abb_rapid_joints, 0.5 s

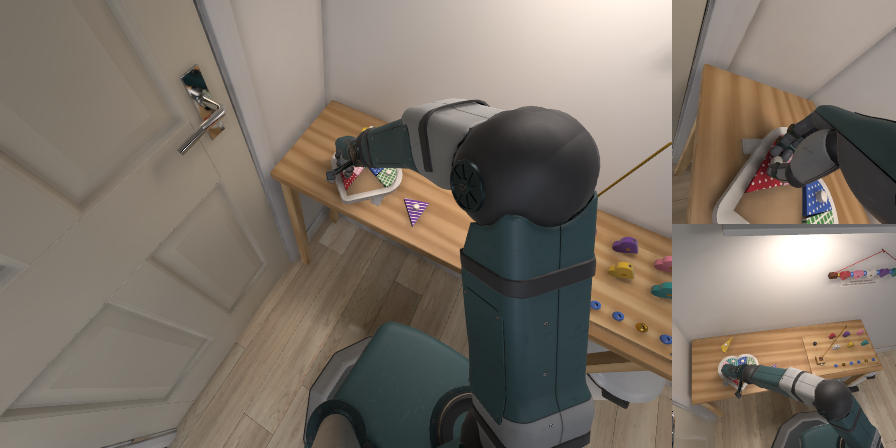R joints -53 36 104 2 0, 411 490 39, 1 1 -100, 60 80 2, 10, tips 14 32 125, 24 56 126, 6 59 126. Torso joints 487. Camera -9 211 689, 37 28 -89, 59 -80 0
MoveAbsJ [-53.0,35.9,104.2,1.9,-0.2], vmax, fine, tool0;
g_MoveTo 10.0;
Set_thumb [14.4,32.4,124.7];
Set_index [23.7,55.7,125.6];
Set_middle [6.3,59.1,125.7];
Set_torso [487.1];

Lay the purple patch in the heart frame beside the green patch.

MoveAbsJ [-51.5,30.6,107.5,4.2,-0.4], vmax, fine, tool0;
g_MoveTo 27.3;
Set_thumb [15.4,25.5,124.6];
Set_index [23.9,67.3,125.5];
Set_middle [6.3,68.7,125.7];
